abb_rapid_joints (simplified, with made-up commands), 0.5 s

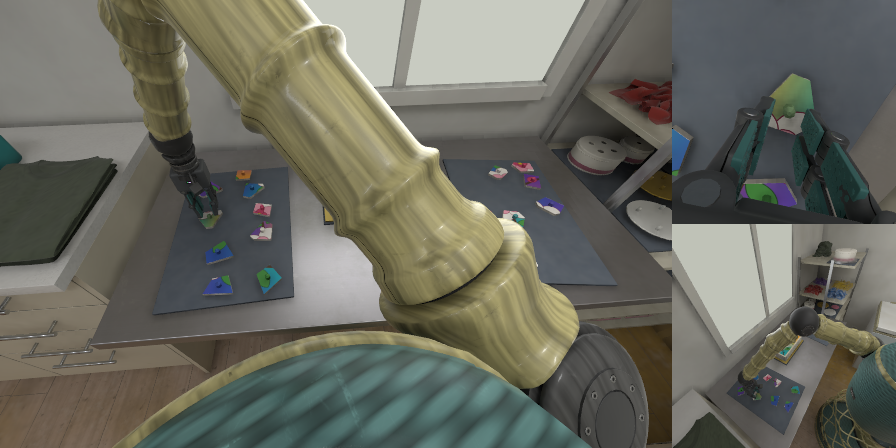R joints 129 -14 8 90 5 -38 29, 798 -18 829, 0 0 -100, 30 96 0, 30. Torso joints 585. Base. Head -32 50. Camera 116 -40 1429, 55 -34 -77, -52 -85 0
MoveAbsJ [128.8,-14.2,7.6,90.0,4.7,-37.7,29.4], v10, fine, tool0;
g_MoveTo 30.3;
Set_torso [585.2];
Set_base [0.0,0.0,0.0];
Set_head [-31.5,49.9];

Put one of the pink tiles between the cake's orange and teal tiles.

MoveAbsJ [127.7,-14.4,7.4,89.8,4.7,-36.7,29.4], v30, fine, tool0;
g_MoveTo 9.3;
